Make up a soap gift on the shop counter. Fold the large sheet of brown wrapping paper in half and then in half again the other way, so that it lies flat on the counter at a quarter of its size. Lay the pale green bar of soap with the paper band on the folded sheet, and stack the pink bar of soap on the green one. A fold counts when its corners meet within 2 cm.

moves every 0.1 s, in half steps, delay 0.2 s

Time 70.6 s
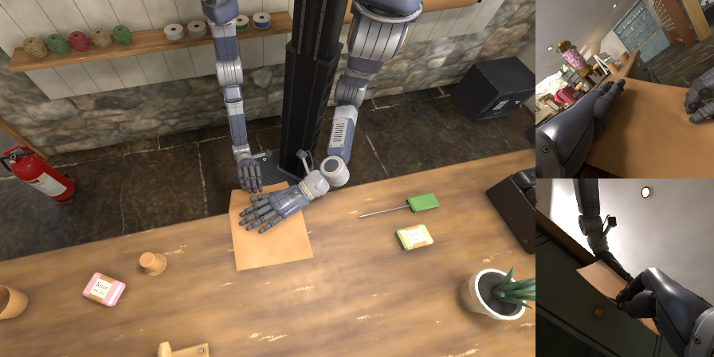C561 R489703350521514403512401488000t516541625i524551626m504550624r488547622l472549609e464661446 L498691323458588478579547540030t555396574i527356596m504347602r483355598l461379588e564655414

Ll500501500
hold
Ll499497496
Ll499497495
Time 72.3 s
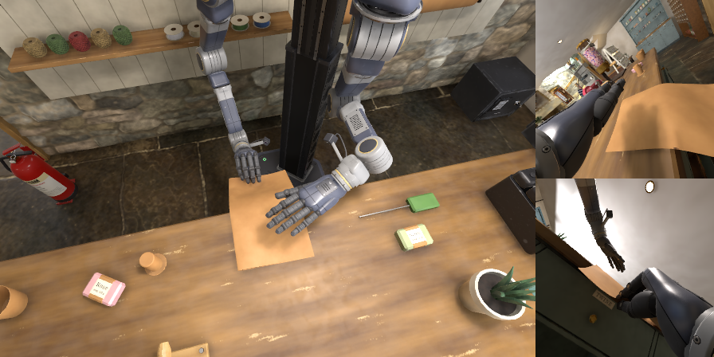C561 R488694357522523405514403480000t516541625i524551626m504550624r488547622l472549609e447656460 L518663313463590477576544548030t555396574i527356596m504347602r483355598l461380588e557659404

R503392495525500504500 L591482458503490495500
R505394483527500506500 L590486456503490495500
R508398472529500506500 L590490456503490495500
R509412466527500506500 L573492464503492495500
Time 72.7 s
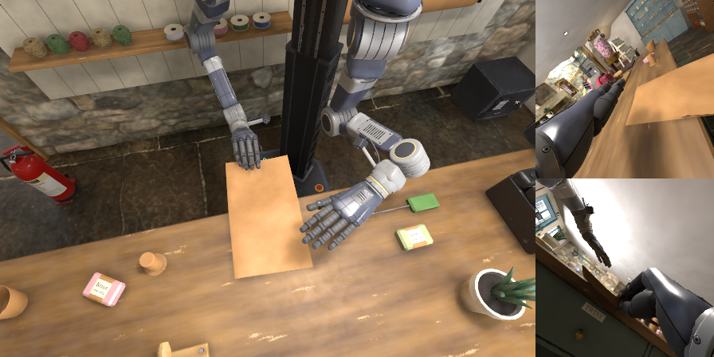C561 R488673358520541411518409462000t516541625i524551626m504550624r488547622l472549609e438647475 L537659304466591476574541553030t555396574i527356596m504347602r483355598l461380588e553661388

R511430466521498505500 L551496478502494498500
R511440468519498503500 L538498484500494498500
R511440470519498503500e605540461 L528498487
R510438470521500505500e591540437 L521498491500498498500
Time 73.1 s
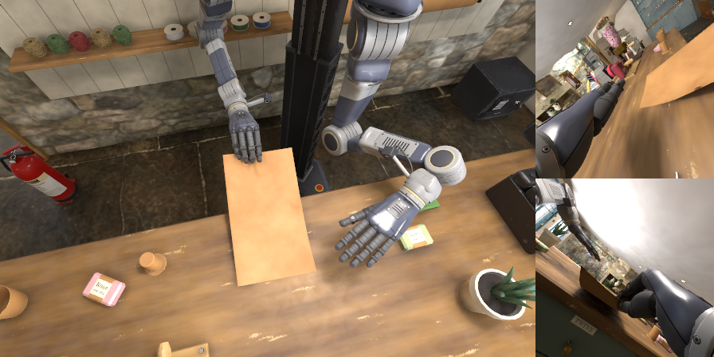C561 R490655351517559421522420445000t515541625i524551626m504550624r488547622l472549609e448649478 L553657296470592476571539559030t555396574i527356596m504347602r483355598l461380588e553661373

R508438470523500506500 L519498493502498498500
R503436469525500506500 L514498496
R504432471525500506500
R506430471527500506500
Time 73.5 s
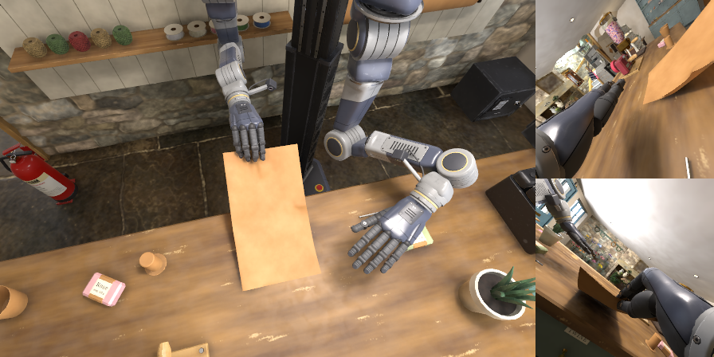C561 R492642344515571432525430433000t515541625i524551626m504550624r488547622l472549609e466657464 L559657293471593476570537560030t555396574i527356596m504347602r483355598l461380588e554660368

R506430473529500506500
R508430472529500506500
R509430468530500508500
R509430464530500508500
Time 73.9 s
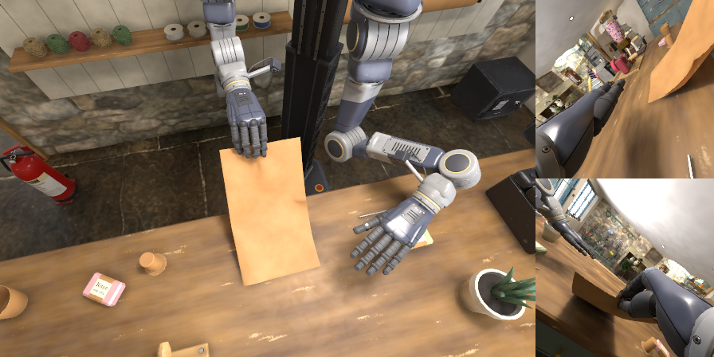C561 R493627337512584448528447420000t515541625i524551626m504550624r488547622l472549609e465660427 L560657293472593476570537561030t555396574i527356596m504347602r483355598l461380588e554660367

R510428458531500507500
R511428452533500507500
R512430448533500507500
R513434443531500507500
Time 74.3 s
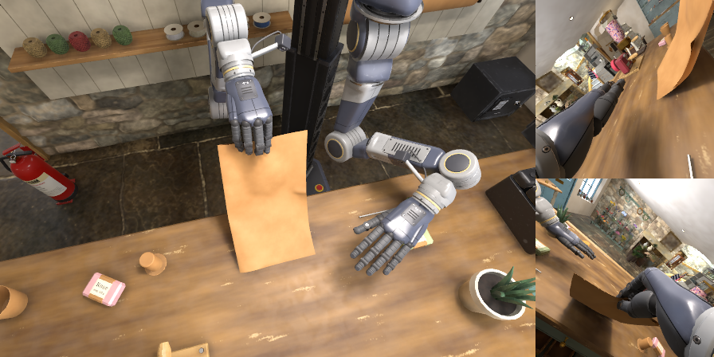C561 R495612329507595469530469410000t515541625i524551626m504550625r488547622l472549609e466643391 L560657293472593476570537561030t555396574i527356596m504347602r483355598l461380588e554660367

R513442443530500508500
R510456450523502506500
R508470460517502503500
R506482471512500502500
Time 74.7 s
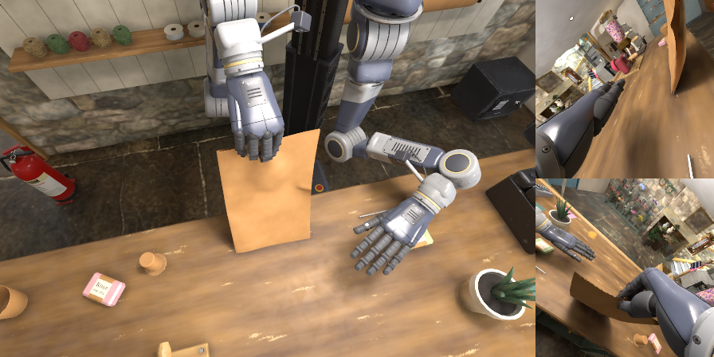C561 R498598317501600494531495405000t515542625i524551626m504550625r488547622l472549609e471618372 L560657293472593476570537561030t555396574i527356596m504347602r483355598l461380588e554660367

R503488483506500501500
hold
R500498502
hold
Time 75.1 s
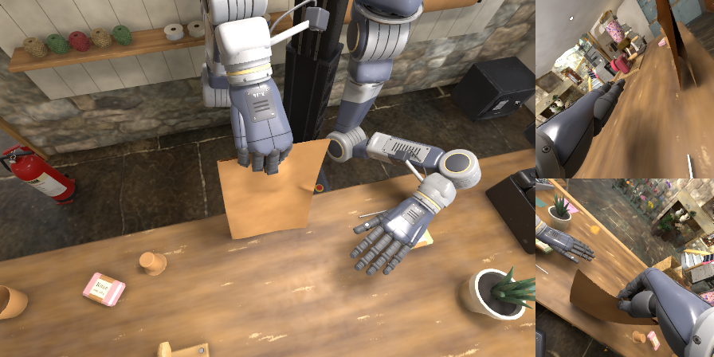C561 R500594310498600505530506405000t515542625i524551626m504550625r488547622l472549609e473606368 L560657293472593476570537561030t555396574i527356596m504347602r483355598l461380588e554660367

hold
hold
hold
hold
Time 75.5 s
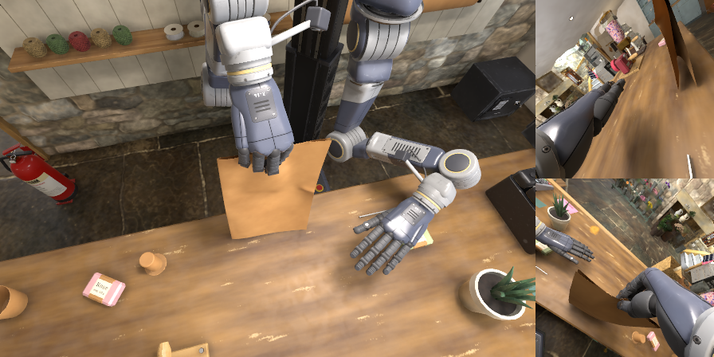C561 R500594310498600505530505405000t515542625i524551626m504550625r488547622l472549609e473606368 L560657293472593476570537561030t555396574i527356596m504347602r483355598l461380588e554660367

hold
hold
R501502492501500494500t502523491i496485494m500495498
R501504482502500490500t503527488i495483492m500494497
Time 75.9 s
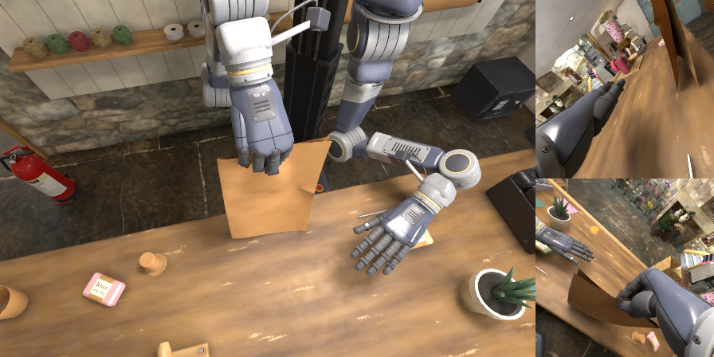C561 R500594310498600505530505405000t515542625i524551626m504550625r488547622l472549609e473606368 L560657293472593476570537561030t555396574i527356596m504347602r483355598l461380588e554660367

R503504477497500492500t503528487
R504506475491500495500i493485493
R507510469487500496500i494484493
R510514458483500497500
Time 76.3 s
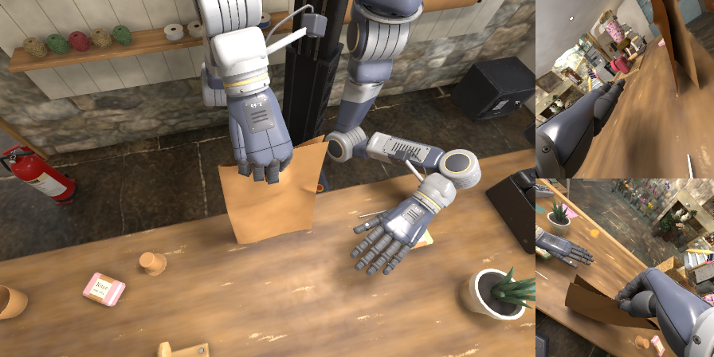C561 R500595306503600505531504405000t514543625i525550626m504551625r488547622l472549609e473606368 L560657293472593476570537561030t555396574i527356596m504347602r483355598l461380588e554660367

R511518454481500497500
R509522456481500497500i495483492
R508528460479500495500
R507536467475500494500
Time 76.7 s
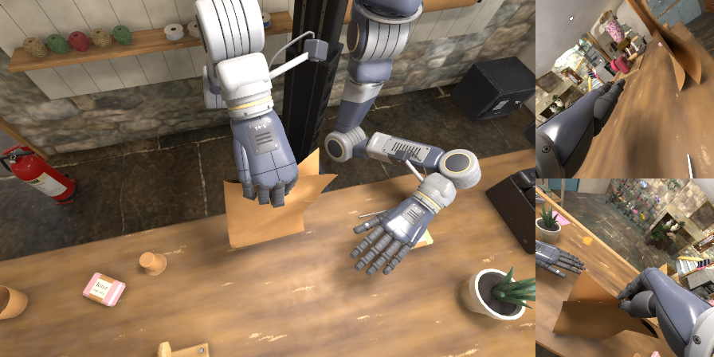C561 R503599295506599492531491405000t513543625i524550626m504551625r488547622l472549609e473610369 L560657293472593476570537561030t555396574i527356596m504347602r483355598l461380588e554660367

R506542475470500492500
R505542481470500492500
R502536490475500494500
R501528496479500495500
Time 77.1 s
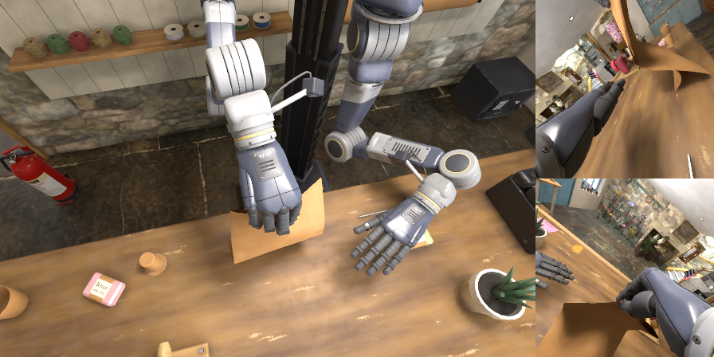C561 R505607286511596473530471409000t513543625i523551626m503551624r488547622l472549609e472623375 L560657293472593477570537561030t555396574i527356596m504347602r483355598l461380588e554660367

R500522500483500497500
R500514500488500498500
R500506502
hold
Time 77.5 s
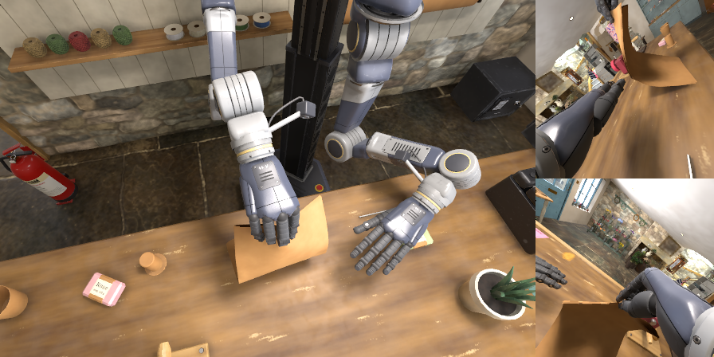C561 R506613284514591461529458414000t513543625i523550626m503551624r488547622l472549609e471631379 L560657293472593476570537561030t555396574i527356596m504347602r483355598l461380588e554660367

hold
hold
hold
R492520501496496499500
R488544498489490496500
